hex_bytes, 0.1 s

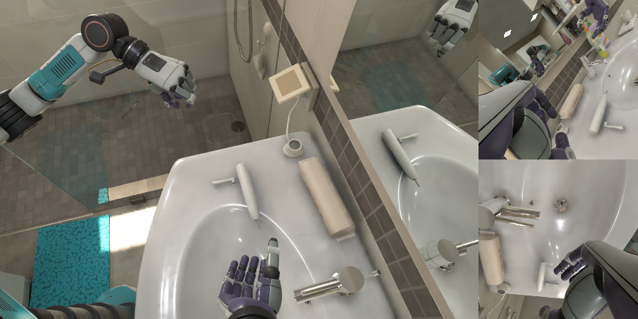R 37 491 92, 21 31 93, -24 93 -26, 50, tips 15 15 122, 21 80 123, 4 80 123, -12 81 120, -28 82 106. L -130 540 432, 37 91 -16, -80 40 45, 9, tips 18 -28 104, 17 -68 105, 6 -36 87, -9 -31 78, -18 -32 70. Camera 1633, -1 88 48, 100 1 0

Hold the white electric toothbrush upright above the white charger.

7E98769017CD8048B77818008008008008008008008008008008008008008008007EE7FC8617C57CF8D4E60800800800800800800800800800800800800800800800
